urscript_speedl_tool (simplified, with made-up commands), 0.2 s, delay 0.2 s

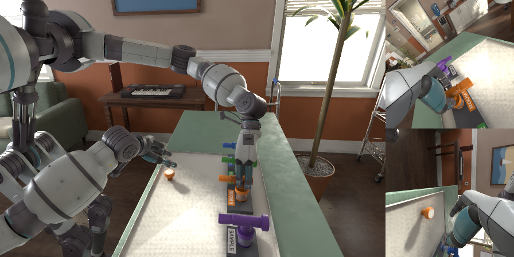R -101 470 731, 74 64 24, -30 -1 95, 35, tips 21 20 153, 21 96 154, 9 54 93. L 152 485 613, 0 100 -2, 17 2 99, 19, tips 21 -39 153, 30 -78 154, 5 -78 154. Base. Camera 592, -1 43 90, 100 3 0

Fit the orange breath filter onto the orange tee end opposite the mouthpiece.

right: speedl(in_tool([0.027, 0.024, -0.001, -0.02, -0.01, -0.02]), a=5)
right: rq_move(181)
right: set_thumb([0.000, 0.000, 0.000])
right: set_index([0.000, 0.000, 0.000])
right: set_middle([0.000, 0.000, 0.000])
left: speedl(in_tool([0.000, 0.000, 0.000, 0.00, 0.00, 0.00]), a=5)
left: rq_move(247)
left: set_thumb([0.000, 0.000, 0.000])
left: set_index([0.000, 0.000, 0.000])
left: set_middle([0.000, 0.000, 0.000])
set_base([0.000, 0.000, 0.00])
